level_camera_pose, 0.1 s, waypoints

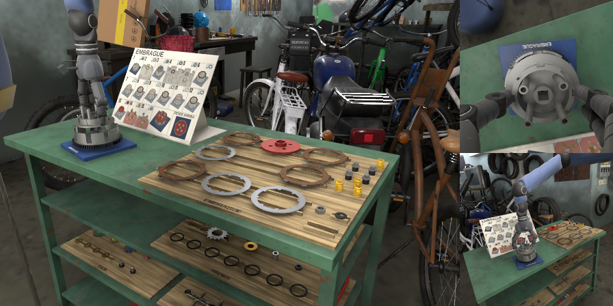R -400 293 1050, 1 100 1, -58 0 82, 94, tips 0 -44 178, 15 64 178, -15 81 178. Base. Camera 403, 0 37 93, 100 0 0
R400573512501600501442500582094t500500500i500500500m500500500 B500500500

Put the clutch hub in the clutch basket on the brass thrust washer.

R400578513500600500442500582079t500522495i500471499m500499500
